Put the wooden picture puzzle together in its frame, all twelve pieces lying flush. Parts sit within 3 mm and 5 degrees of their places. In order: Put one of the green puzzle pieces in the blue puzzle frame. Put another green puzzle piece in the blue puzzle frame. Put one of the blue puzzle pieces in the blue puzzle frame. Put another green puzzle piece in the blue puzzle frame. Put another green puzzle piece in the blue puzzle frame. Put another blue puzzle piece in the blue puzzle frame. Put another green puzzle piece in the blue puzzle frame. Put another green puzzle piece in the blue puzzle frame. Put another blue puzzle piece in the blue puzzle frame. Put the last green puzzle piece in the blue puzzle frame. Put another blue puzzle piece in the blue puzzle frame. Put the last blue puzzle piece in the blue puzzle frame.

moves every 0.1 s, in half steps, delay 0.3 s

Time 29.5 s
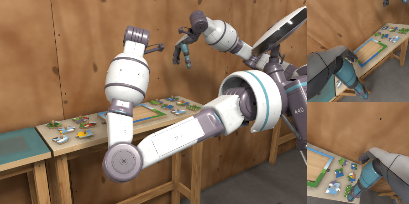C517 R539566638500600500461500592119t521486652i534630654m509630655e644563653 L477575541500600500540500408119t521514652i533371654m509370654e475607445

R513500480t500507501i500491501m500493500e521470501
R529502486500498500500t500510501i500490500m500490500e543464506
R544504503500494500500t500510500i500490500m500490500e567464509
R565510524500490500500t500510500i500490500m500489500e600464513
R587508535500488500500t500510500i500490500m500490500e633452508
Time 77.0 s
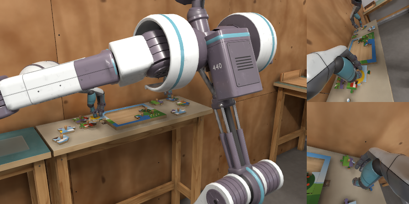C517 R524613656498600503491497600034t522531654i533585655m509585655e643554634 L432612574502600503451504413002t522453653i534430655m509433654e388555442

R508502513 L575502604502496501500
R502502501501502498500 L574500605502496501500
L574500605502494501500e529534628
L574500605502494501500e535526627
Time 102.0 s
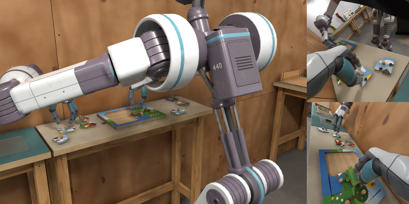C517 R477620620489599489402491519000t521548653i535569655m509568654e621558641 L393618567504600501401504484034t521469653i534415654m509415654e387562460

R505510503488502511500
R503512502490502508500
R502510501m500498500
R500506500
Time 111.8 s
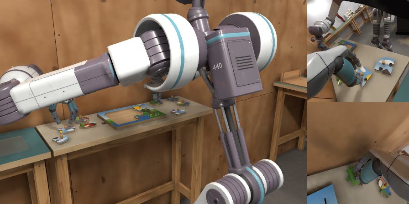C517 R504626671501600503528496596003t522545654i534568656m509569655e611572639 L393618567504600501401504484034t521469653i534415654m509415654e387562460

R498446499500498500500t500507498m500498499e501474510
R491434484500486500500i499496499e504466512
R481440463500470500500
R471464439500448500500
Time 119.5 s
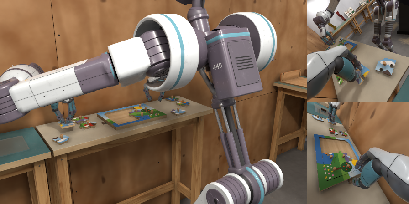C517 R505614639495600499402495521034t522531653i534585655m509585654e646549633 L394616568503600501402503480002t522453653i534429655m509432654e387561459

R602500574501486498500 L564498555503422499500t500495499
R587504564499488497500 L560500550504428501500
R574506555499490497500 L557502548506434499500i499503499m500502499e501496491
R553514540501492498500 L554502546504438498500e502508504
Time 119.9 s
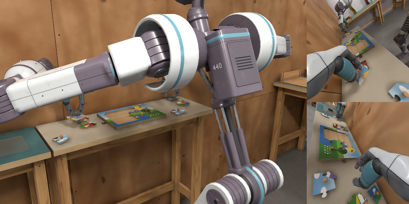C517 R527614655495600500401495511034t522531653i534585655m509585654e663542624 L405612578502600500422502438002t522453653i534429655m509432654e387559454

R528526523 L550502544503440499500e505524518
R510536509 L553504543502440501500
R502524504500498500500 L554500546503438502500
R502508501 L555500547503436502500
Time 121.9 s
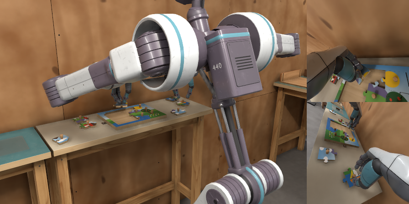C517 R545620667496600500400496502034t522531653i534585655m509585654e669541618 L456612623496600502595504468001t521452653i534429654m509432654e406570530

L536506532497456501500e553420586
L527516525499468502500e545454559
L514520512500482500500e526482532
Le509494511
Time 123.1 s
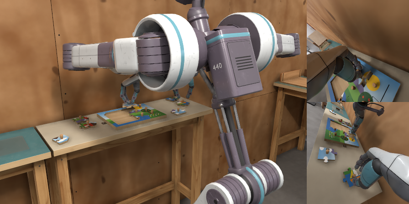C517 R545620667496600500400496502034t522531653i534585655m509585654e669541618 L466615632496600499599504510002t521453653i534429654m509432654e418543555

L509520501502496504500e513492513
L506522502e511490512
L503520499e506488509
L498512499e504480508
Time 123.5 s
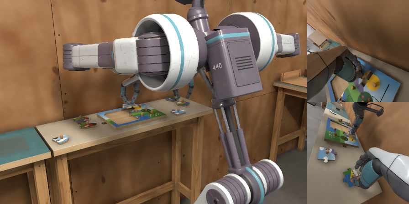C517 R545620667496600500400496502034t522531653i534585655m509585654e669541618 L466616632496600500599504511002t521453653i534429654m509432654e418543556

L498506499e504480505
L499504502e504480505
L500504500e506480506
Le502480504
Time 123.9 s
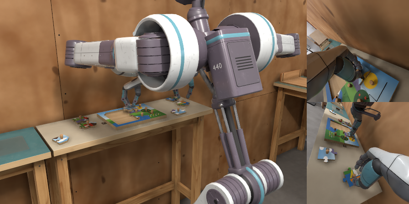C517 R545620667496600500400496502034t522531653i534585655m509585654e669541618 L467620632494600500599505512002t521453653i534429654m509432654e420540558

L500498500e504476505
L501504498e506478509
Le506478506
hold
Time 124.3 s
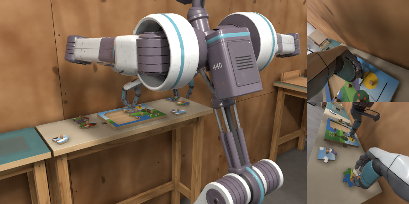C517 R545620667496600500400496502034t522531653i534585655m509585654e669540618 L467621632494600501599505512002t521453653i534429654m509432654e421535559

L501498503
hold
L497502501
L498504499
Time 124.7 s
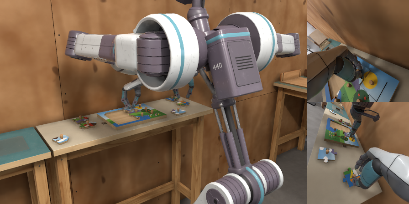C517 R545619667496600500400496502034t522531653i534585655m509585654e669540618 L467621632494600501599505512002t521453653i534429654m509432654e422531560

L501506498
L501504498
L500502500
hold
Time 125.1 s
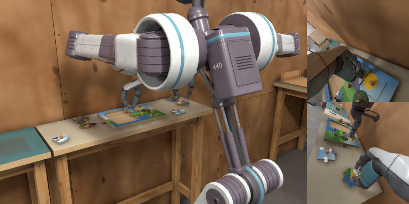C517 R545620667496600500400496502034t522531653i534585655m509585654e669540618 L467622632495600500599505512002t521453653i534429654m509432654e422532560

hold
L500502500
L500506500
L499508502
L501506503
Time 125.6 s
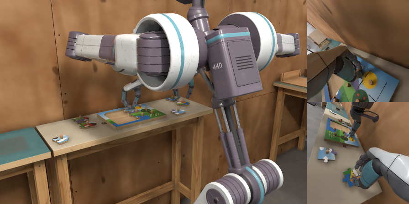C517 R545620667496600500400496502034t522531653i534585655m509585654e669540618 L467622632495600500599505512002t521453653i534429654m509432654e422532560

hold
hold
hold
R499514497t500503500i500496500m500497500 Lt500498500i500501500
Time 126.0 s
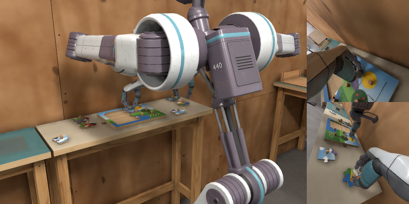C517 R545620667496600500400496502034t522531653i534585655m509585654e669540618 L467623632495600500599505512002t521453653i534429654m509432654e422533560

R499528497t500505500i500494500m500496500 Lt500501500i500501500m500501500
R499536497i500494500m500496500 Li500499500m500499500
R500530500t500504500i500494500m500496500 Lt500501500
R500520500t500504500i500494500m500496500 Lt500501500i500499500m500498500
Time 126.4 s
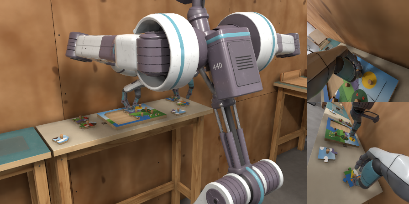C517 R545621667496600500400496502032t522532653i534584655m509584654e669541618 L467623632495600500599505512002t521453653i534429655m509432654e422533560

Rt500504500i500494499m500496500 Lt500502500i500499500m500498500
Rt499504500i500494499m500496500 L500496500t500506500i500495500m500493500
Rt500505500i500494500m500496500 L500486500t500512500i500490499m500488500
R498504499500500500500t500506499m500496500 L499472502t500513500i499488499m500487500
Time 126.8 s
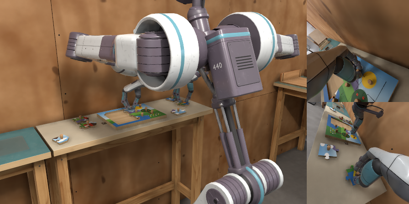C517 R545626667496600500400496502019t522537653i534575655m509578654e668543619 L467623632495600500599505512004t521454653i534428655m509431654e422533560

Rt500505500i500495500m500495500 L497462501t500510500i499491500m500490500e495468497
Rt500505500i500495500m500495500 L492456494i500496500m500495500e495446497
Rt500505500i499498500m500495500 L478456485e487434487
R500504500t500506499i499500499m500498500 L451472462i500501500e464450464
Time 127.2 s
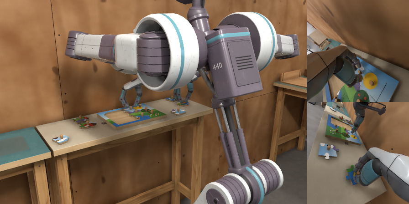C517 R545626667497600500400497502009t522542653i534569655m509573654e668543619 L467619632495600501599505512028t521466653i534416654m509418654e422532560

R500500500t500506500m500501500 L421490442e438470434
R498476499t500503499i499496499m500498499 L404500428e426486416
R495450497500502500500t500504498i499493499m499495498 L398494429498498499500e429484411
R484436484500512500500 L401498426e433488406
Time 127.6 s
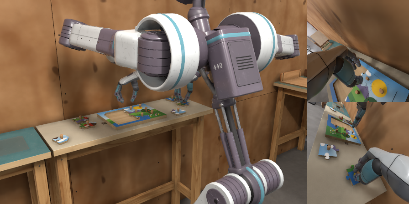C517 R545626667496600500400496502003t522546654i534568655m509570655e668543619 L460612627494600501599506512034t521469653i534415654m509415654e418520556

R470438470500522500500t501506499 L405498426e438488403
R454460454500530500500t501507498i500497499 L417496437e450488413
R444486443501536498500 L429500445500498500500e463492427
R439502440500540500500 L433502453e466494429
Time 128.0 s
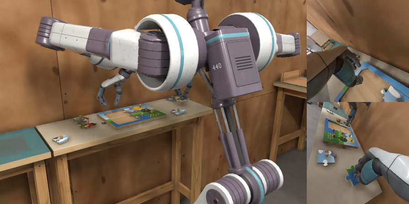C517 R543616665496600500400496508001t521545653i534564655m509568654e670540618 L439612611495600500599505513034t521469653i533415654m509415654e402517537

R438500441500542500500 L430498453e468492426
R439502437500544500500 L431500449498498499500e469496421
R432498433500546500500 L429496445e468504411
R423500424500552500500 L417496437
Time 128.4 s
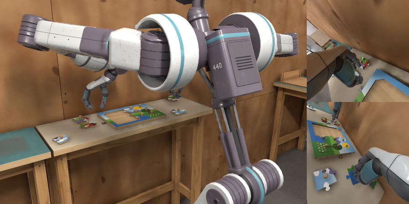C517 R532613655497600501405497531000t522546653i534564655m508569654e668540620 L425611601495600501599505513034t521469653i533415654m509415654e393515519

R417500420500556500500 L409500431
R415500419500556500500e358558564 L408500433
R418500421501556498500e335540565 L413500436500498500500e486500399
R423500424502554497500e320526560 L416498439e492500405
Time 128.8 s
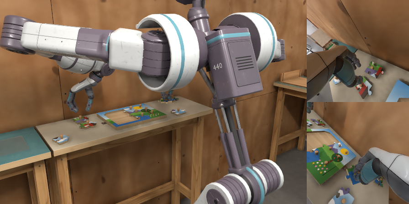C517 R516613638497600501424497565000t522547653i534564655m508569654e655549628 L406611587496600500599504514034t521469653i533415654m509415654e386516500

R425502425502550497500e311518548 L419498441e495502407
R427504426501550496500e303516534 L427500444e498506417
R425502425499550494500e297496522 L441498455500500500500e500504435
R425502425499550494500t499505499i499498499e295482507 L455498467
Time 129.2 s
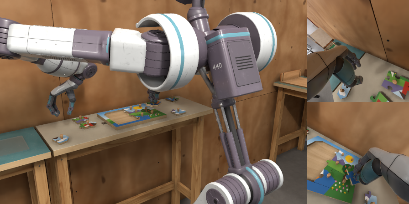C517 R501612624497600502452496588000t522547653i534564655m508569654e624558640 L390610575496600500599504515034t521469653i533415654m509415654e383516478

R427502429501550496500e299448497 L475500480
R432502430501548496500e308408489
R443504442501540496500e338402480
R462518460499528494500e390434477
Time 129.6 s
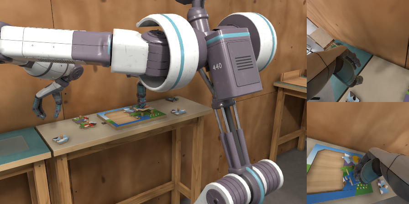C517 R483613607498600503492497600000t521546653i534564654m508569654e583558645 L376610564496600499599504515034t521469653i533415654m509415654e382517464

R480524479499514494500e441470484
R494510494499506497500e476486493
hold
R502500501
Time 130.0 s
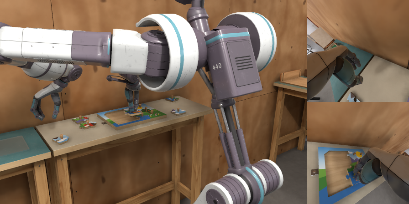C517 R472616596500600504517496598000t521547653i534564654m508569654e551542642 L375611564496600499599504515034t521469653i533415654m509415654e382517463

hold
hold
hold
hold
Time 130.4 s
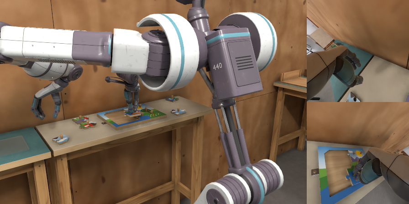C517 R472616596501600504519496598000t521547653i534564654m508569654e548541641 L376610564496600499599504515034t521469653i533415654m509415654e383517463

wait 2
R496510499503490502500e493478500
R492520497505484503500e485458497
R494522498505488503500e483462496
R498518499e488474497
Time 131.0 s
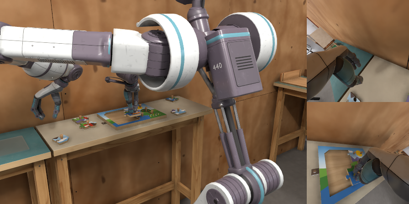C517 R472616596501600503519496598000t521547653i534564654m508569654e548541641 L376610564496600499599504515034t521469653i533415654m509415654e382517463

R501514498e489482498
R499506502e491476499
R500506500
hold
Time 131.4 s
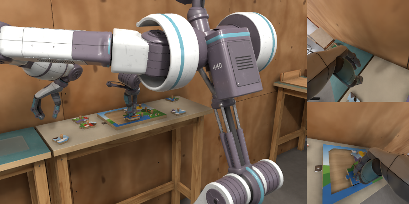C517 R471620596499600507511494599000t521547653i534564654m508569654e545534640 L376610564496600499599504515034t521469653i533415654m509415654e382517463

R502502501
hold
hold
R498502499
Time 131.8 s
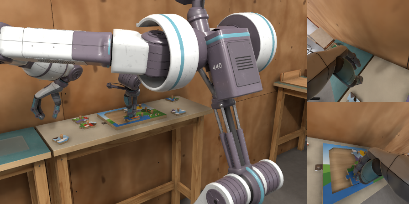C517 R471622596499600506511494599000t521547653i534564654m508569654e543531640 L376610564496600499599504515034t521469653i533415654m509415654e382517463

hold
hold
hold
R503500499
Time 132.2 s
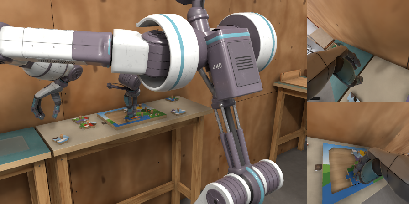C517 R471622596499600506511494599000t521547653i534564654m508569654e543531640 L376610564496600499599504515034t521469653i533415654m509415654e382517463

R502504501
R500508500
hold
hold
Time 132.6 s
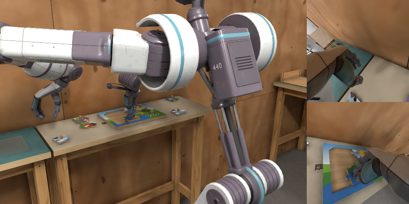C517 R471622596499600506511494599000t521547653i534564654m508569654e543532640 L376610564496600499599504515034t521469653i533415654m509415654e382517463

hold
R500502500
R502506501
R502508501
R501506503
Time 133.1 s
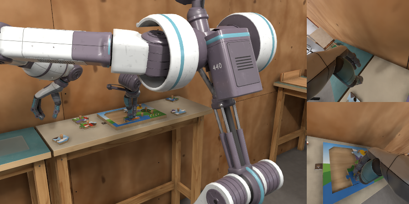C517 R471624596499600506511494599000t521547653i534564654m508569654e543532640 L376610564496600499599504515034t521469653i533415654m509415654e382517463

hold
hold
L499500502
hold
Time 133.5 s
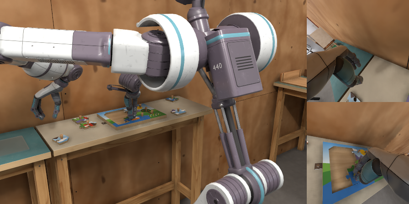C517 R471624596498600506511494599000t521547653i534564654m508569654e543533640 L376610564496600499599504515034t521469653i533415654m509415654e382517463

R500506500t500504499m500498499
Rt500501500i500499500m500499500
Rt500499500i500501500m500501500
hold
Rt500498500i500501500m500501500
Ri500502500m500501500
Rt500495500i500504500m500504500
Rt500491500i501509499m500508500
Rt500486501i501516500m500512500
Rt500481501i499515500m501511500
R500504500t500479501i499511501m501508500
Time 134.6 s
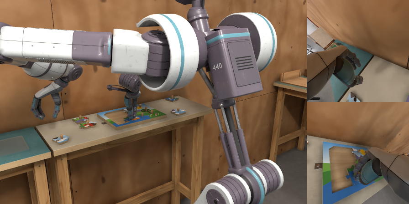C517 R471624596498600506511494599001t521546653i534566654m508570654e543533640 L376610564496600499599504515034t521469653i533415654m509415654e382517463

Rt500482500m500503500
Rt500486500i500501500
hold
Rt500494501
